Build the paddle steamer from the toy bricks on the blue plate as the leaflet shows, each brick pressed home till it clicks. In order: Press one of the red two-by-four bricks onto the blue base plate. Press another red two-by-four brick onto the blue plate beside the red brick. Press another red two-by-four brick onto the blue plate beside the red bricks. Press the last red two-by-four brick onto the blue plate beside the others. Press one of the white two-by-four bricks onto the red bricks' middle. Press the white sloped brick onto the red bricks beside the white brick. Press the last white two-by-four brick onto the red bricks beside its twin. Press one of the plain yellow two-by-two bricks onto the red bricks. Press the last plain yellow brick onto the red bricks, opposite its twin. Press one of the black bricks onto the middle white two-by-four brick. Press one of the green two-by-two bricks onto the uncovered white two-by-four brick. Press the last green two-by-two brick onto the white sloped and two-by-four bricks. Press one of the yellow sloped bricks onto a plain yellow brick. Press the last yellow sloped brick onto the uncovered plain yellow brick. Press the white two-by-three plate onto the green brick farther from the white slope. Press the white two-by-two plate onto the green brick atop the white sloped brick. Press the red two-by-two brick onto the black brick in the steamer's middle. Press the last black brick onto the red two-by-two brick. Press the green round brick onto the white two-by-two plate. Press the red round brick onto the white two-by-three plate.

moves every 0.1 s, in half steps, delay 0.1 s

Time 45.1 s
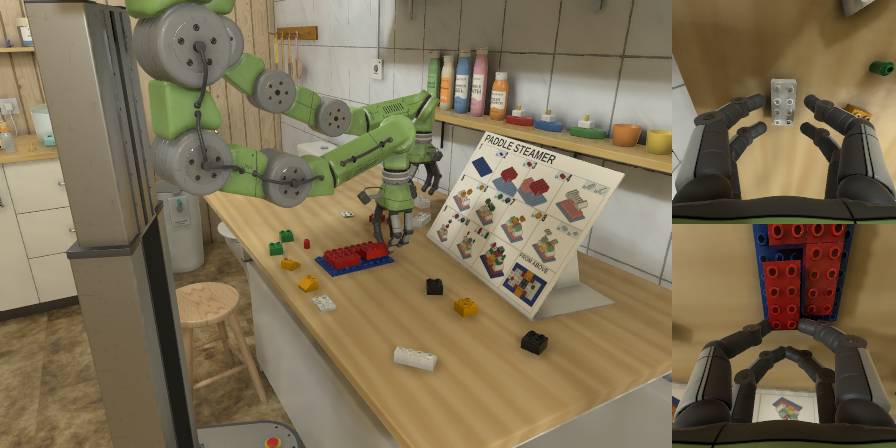C521 R533614516499600500458499591025t518481646i518521645m482506646r482497646e474560467 L563612609500600500410500456042t519529647i518471646m482471646r482529647e494549573

hold
hold
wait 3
R498498497 L497496495
hold
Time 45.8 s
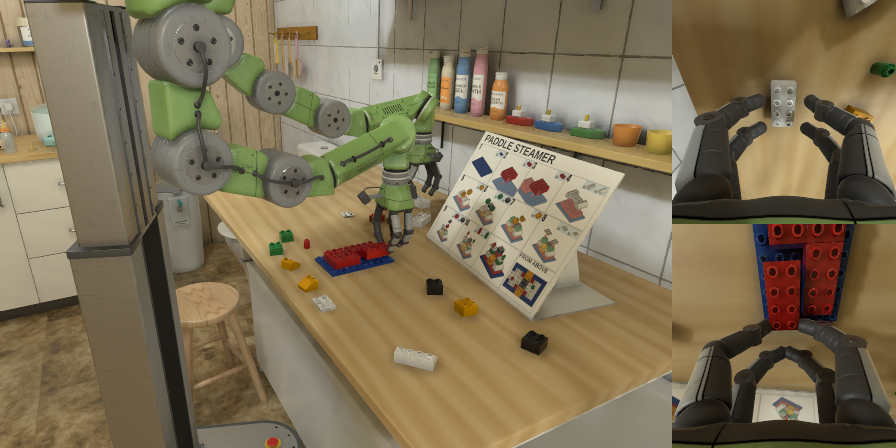C521 R533614516499600500458499591025t518481646i518521645m482506646r482497646e474560467 L563612609500600500410500456042t519529647i518471646m482471646r482529647e494550573

L498496497
hold
hold
R497502502 L499508498
R495504507497500499500 L499520498t500497500i500502500m500502501r500496500
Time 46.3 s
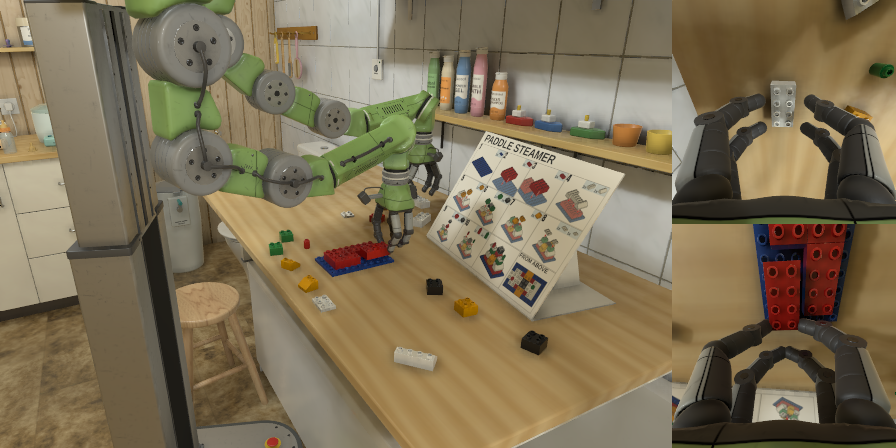C521 R533614516499600500458499591025t518481646i518521645m482506646r482497646e474560467 L563612609500600500410500456042t519529647i518471646m482471646r482529647e494550573

R495504507 L498524497t500495500i500505500m500504501r500494500
R495504503 L496520498t500495500m500504500
R497502499 L496512498500500500500t500495500i500505500m500505500r500494500
R497502499t501523490i499464482m500467478r500533477 L496506498t500495500i500505500m500506500r500494500
